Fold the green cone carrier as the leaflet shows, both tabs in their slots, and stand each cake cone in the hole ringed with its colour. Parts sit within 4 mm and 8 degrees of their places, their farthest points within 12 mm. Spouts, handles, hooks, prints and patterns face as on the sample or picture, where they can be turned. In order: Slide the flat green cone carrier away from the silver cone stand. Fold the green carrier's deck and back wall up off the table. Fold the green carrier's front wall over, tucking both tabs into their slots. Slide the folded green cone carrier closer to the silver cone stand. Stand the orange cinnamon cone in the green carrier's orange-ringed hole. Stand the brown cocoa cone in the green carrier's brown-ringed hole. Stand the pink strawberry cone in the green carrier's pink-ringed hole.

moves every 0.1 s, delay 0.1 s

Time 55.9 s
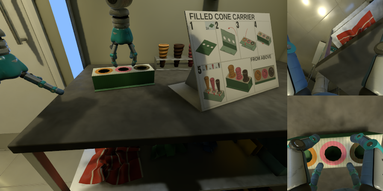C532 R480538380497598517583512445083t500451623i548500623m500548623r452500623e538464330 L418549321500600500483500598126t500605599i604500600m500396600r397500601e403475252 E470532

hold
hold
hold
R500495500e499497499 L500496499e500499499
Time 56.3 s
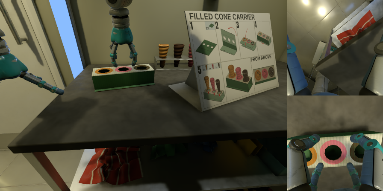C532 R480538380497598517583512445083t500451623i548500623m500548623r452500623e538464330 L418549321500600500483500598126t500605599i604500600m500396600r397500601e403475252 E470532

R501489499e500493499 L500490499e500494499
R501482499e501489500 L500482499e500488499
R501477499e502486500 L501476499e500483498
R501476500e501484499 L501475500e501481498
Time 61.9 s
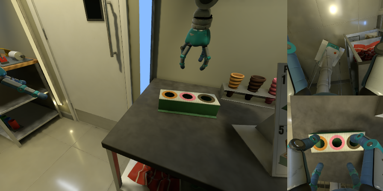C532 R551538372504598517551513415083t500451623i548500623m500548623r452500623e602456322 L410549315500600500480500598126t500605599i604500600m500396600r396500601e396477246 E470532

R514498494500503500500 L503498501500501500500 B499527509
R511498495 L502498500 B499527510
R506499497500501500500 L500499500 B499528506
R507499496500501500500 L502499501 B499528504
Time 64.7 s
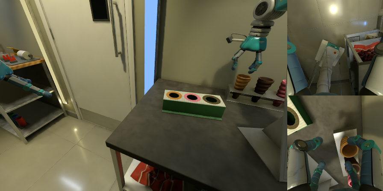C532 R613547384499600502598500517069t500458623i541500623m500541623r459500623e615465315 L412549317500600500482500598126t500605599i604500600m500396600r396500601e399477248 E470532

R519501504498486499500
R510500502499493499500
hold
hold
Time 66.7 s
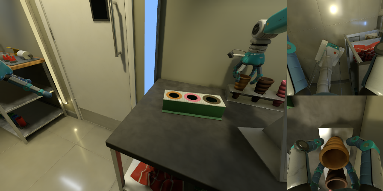C532 R623563389500600500594500534063t500462623i538500623m500538623r462500623e602486323 L412549317500600500482500598126t500605599i604500600m500396600r396500601e399477248 E470532

Rt500505500i495500500m500495500r505500500
Rt500505500i495500500m500495500r505500500
Rt500505500i495500500m500495500r505500500
Rt500505500i496500500m500495500r505500500
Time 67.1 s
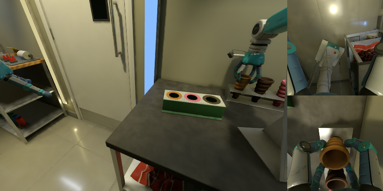C532 R622563389500600500594500534051t500468623i533500623m500533623r467500623e602486323 L412549317500600500482500598126t500605599i604500600m500396600r396500601e399477248 E470532

Rt500501500i495500500m500499500r505500500
Rt500503499i496500499m500495499r504500499
R500497499t500506498i493500498m500492497r507500497
R500489499i494500498
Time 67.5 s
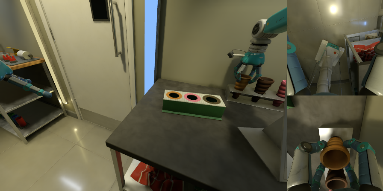C532 R622563389500600500594500534049t500469623i531500623m500531624r469500624e602486323 L412549317500600500482500598126t500605599i604500600m500396600r396500601e399477248 E470532

R501477499501499500500r507500498
R500463498m500493498
R497454498500499500500e514462494
R486455496499498500500
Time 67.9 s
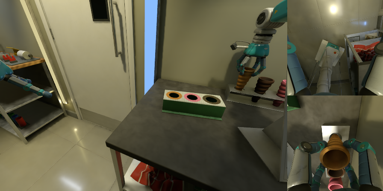C532 R622551389500600500594499535048t500469623i531500623m500531623r469500623e608477321 L412549317500600500482500598126t500605599i604500600m500396600r396500601e399477248 E470532

R472462494500497501500
R460477490500497500500
R452489489500497500500
R449497489500497500500
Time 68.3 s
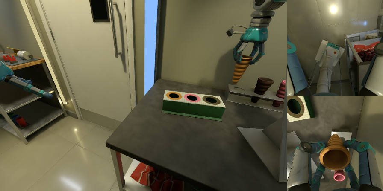C531 R605539385500600500592499539048t500469623i531500623m500531623r469500623e613462317 L412550317500600500482500598126t500605599i604500600m500396600r396500601e399478248 E470532

R448499489500496500500
R448499489500496501500
R449498489500497501500
R449498489499497500500
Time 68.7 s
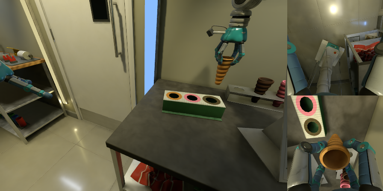C532 R585539381500600501590500544048t500469623i531500623m500531623r469500623e612460317 L412550317500600500482500598126t500605599i604500600m500396600r396500601e399478248 E470532

R448499489499497500500e482497511
R449499489500497500500
R449498488500496501500
R449498488500496501500
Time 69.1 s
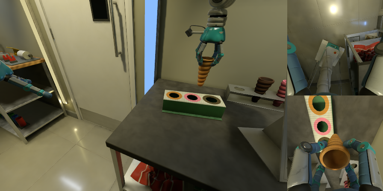C532 R560538376500600500587500549048t500469623i531500623m500531623r469500623e603459323 L412550317500600500482500598126t500605599i604500600m500396600r396500601e399477248 E470532

R449499488500497500500
R451501489500497500500
R457504491500497500500
R474510494
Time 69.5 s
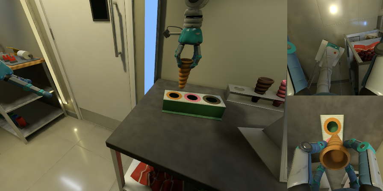C532 R538540371500600500585500553048t500469623i531500623m500531623r469500623e592461328 L412550317500600500482500598126t500605599i604500600m500396600r396500601e399477248 E470532

R491514497
R500510498
hold
hold
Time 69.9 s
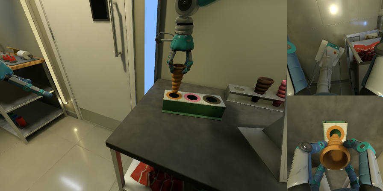C532 R536544371500600500585500553048t500469623i531500623m500531623r469500623e589463329 L412550317500600500482500598126t500605599i604500600m500396600r396500601e399477248 E470532

hold
hold
R501508501
R501519503501500501500
R501528502e495512502
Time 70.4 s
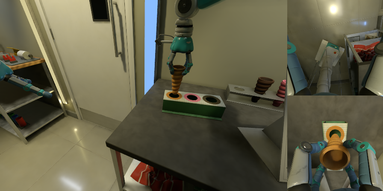C532 R536547371500600500585500553048t500469623i531500623m500531623r469500623e589464330 L412550317500600500482500598126t500605599i604500600m500396600r396500601e399477248 E470532

R501531501500500501500e492513503
R501526500e493514503
R501520499
R501514499
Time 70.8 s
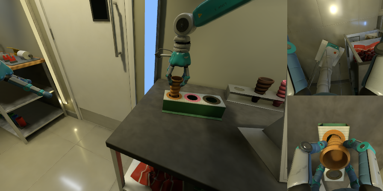C532 R536560372499600500585501553048t500469623i531500623m500531623r469500623e586471331 L412550317500600500482500598126t500605599i604500600m500396600r396500601e399477248 E470532

R500507500t500504499i495500499m500495499r505500499
R500502499t500501500i498500500m500498500r502500500
Rt500499500i501500500m500501500r499500500
R501499499t500498500i502500500m500502500r498500500
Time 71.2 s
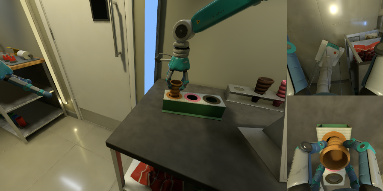C532 R536563372499600500585501553049t500469624i532500623m500532623r469500623e585473331 L412549317500600500482500598126t500605599i604500600m500396600r396500601e399477248 E470532

Rt500497500i503500500m500503500r497500500
Rt500496500i504500500m500504500r496500500
Rt500491500i508500500m500508500r492500500
Rr492500500
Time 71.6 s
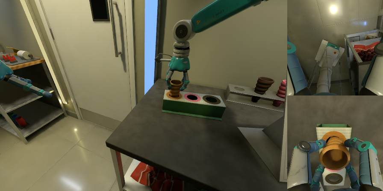C532 R536563372499600500585501553056t500465624i535500623m500535623r465500623e585473331 L412550317500600500482500598126t500605599i604500600m500396600r396500601e399477248 E470532

Ri506500500
Ri503500500m500503500r497500500
R500497499
R500489499
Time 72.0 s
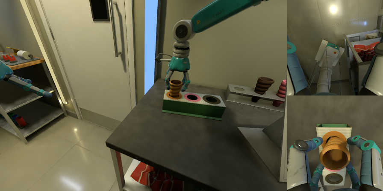C532 R536563372499600500585501553069t500458623i541500623m500541623r459500623e585473331 L412550317500600500482500598126t500605599i604500600m500396600r396500601e399477248 E470532

R501478499
R506467500501501500500
R514462500
R530473501501502499500
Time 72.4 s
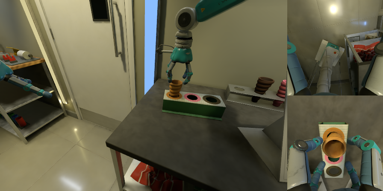C532 R538553372499600501585501553069t500458623i541500623m500541623r459500623e588468330 L412550317500600500482500598126t500605599i604500600m500396600r396500601e399477248 E470532

R544487502501502499500
R550496503501502499500
R551498503501502499500
R550499503501502499500
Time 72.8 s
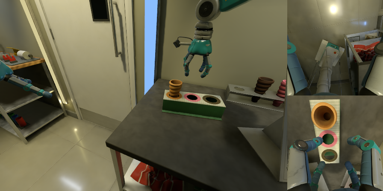C532 R559548374500600503587498550069t500458623i541500623m500541623r459500623e603463323 L412550317500600500482500598126t500605599i604500600m500396600r396500601e399477248 E470532

R551499503501503499500
R551499504501503499500
R551499503501502499500
R550499503501502499500
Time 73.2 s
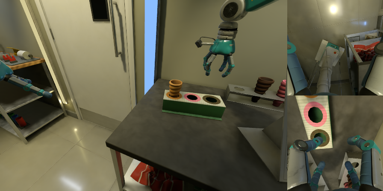C532 R579548375502600504588497547069t500458623i541500623m500541623r459500623e611462318 L412549317500600500482500598126t500605599i604500600m500396600r396500601e399477248 E470532

R551499503501502499500
R551499503502502499500e511496490
R550499503502502499500
R550498503501502500500
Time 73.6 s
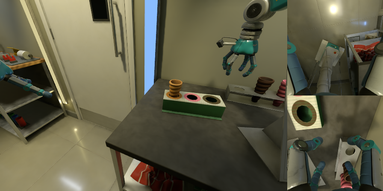C532 R604548378503600506590494543069t500458623i541500623m500541623r459500623e618460312 L412549317500600500482500598126t500605599i604500600m500396600r396500601e399477248 E470532

R551499503501503500500
R550499504501503499500
R550499503501502499500
R547499503501502499500
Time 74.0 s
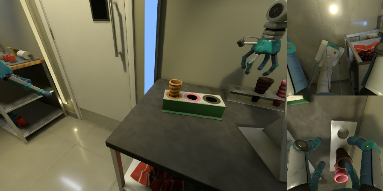C532 R626548379504600507592493540069t500458623i541500623m500541623r459500623e621462310 L412549317500600500482500598126t500605599i604500600m500396600r396500601e399477248 E470532

R543499502502502499500
R533499502
R523498501
R511499500
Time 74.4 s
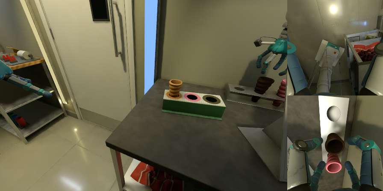C532 R641548381505599509592492538069t500458623i541500623m500541623r459500623e620467311 L412549317500600500482500598126t500605599i604500600m500396600r396500601e399477248 E470532

hold
hold
hold
R501505499
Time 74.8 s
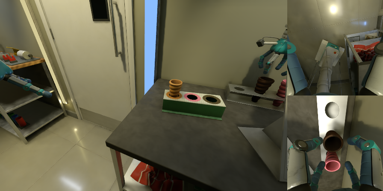C532 R642548381505599509592492538069t500458623i541500623m500541623r459500623e620467311 L412549317500600500482500598126t500605599i604500600m500396600r396500601e399477248 E470532

R500513500
R500518500
R500519500
R500518499
